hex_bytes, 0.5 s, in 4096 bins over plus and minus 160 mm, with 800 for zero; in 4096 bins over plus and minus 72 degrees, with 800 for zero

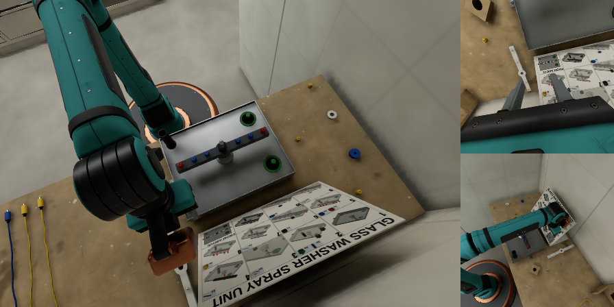R -135 480 38, 6 99 -14, 92 0 40, 52. Camera 712, -5 93 36, 100 6 0

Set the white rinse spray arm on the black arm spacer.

5CB51CC107FA7A87FE86A
